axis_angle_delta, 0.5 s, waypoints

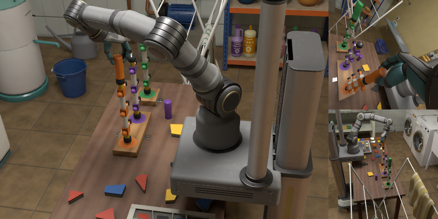R 392 -127 368, 0 -1 -100, -80 -60 1, 21, tips 11 22 104, 20 56 105, 6 56 105. Base. Camera -20 1079 1069, 18 -79 -58, -98 -19 -4

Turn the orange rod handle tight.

position: 0.0 0.0 0.1; rotation: 0.03 0.00 -1.00 17.4; gripper: 0.6; thumb: 0.5 3.0 -1.2; index: -0.2 -1.3 -0.4; middle: -0.2 -1.5 -0.6
base: 0.0 0.0 0.0
